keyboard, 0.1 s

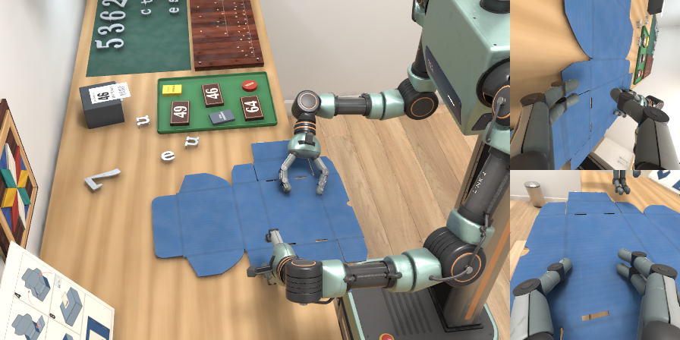R 125 1117 1092, -5 49 -87, -99 -15 -2, 67, tips 0 -44 146, 12 41 147, -12 40 147. L 32 1071 840, -25 60 76, -6 -79 61, 45, tips 0 31 146, 12 -31 147, -12 -31 147. Base. Camera 1957, 0 69 72, 100 0 0

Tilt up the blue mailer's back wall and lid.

R> j2 z6 middle 0 1 0 L> a18 s7 q1 j1 x1 middle 0 1 0
